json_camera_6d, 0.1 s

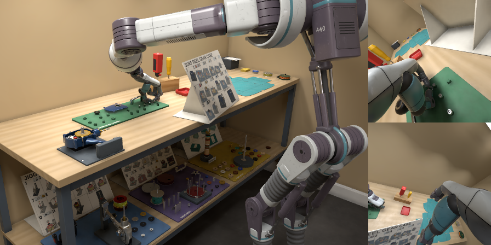R 165 -631 1653, -3 93 37, -43 -35 83, 119, tips 21 -14 152, 30 130 154, 6 130 155. L -169 -108 1823, -1 92 39, -75 24 -61, 2, tips 24 -42 133, 27 -73 135, 8 -55 79. Base. Camera 584, 3 -93 -37
{"right": {"position": [0.165, -0.631, 1.653], "rotation": [-0.900, 0.133, -0.415, -0.435, -0.347, 0.831], "gripper": 0.119, "thumb": [0.021, -0.014, 0.152], "index": [0.030, 0.130, 0.154], "middle": [0.006, 0.130, 0.155]}, "left": {"position": [-0.169, -0.108, 1.823], "rotation": [0.658, 0.298, -0.692, -0.753, 0.245, -0.611], "gripper": 0.002, "thumb": [0.024, -0.042, 0.133], "index": [0.027, -0.073, 0.135], "middle": [0.008, -0.055, 0.079]}, "base": [0.000, 0.000, 0.000]}

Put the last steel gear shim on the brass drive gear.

{"right": {"position": [0.165, -0.631, 1.653], "rotation": [-0.900, 0.133, -0.415, -0.435, -0.347, 0.831], "gripper": 0.119, "thumb": [0.021, -0.014, 0.152], "index": [0.030, 0.130, 0.154], "middle": [0.006, 0.130, 0.155]}, "left": {"position": [-0.169, -0.114, 1.820], "rotation": [0.651, 0.302, -0.696, -0.758, 0.231, -0.609], "gripper": 0.000, "thumb": [0.025, -0.053, 0.128], "index": [0.029, -0.063, 0.130], "middle": [0.008, -0.056, 0.078]}, "base": [0.000, 0.000, 0.000]}
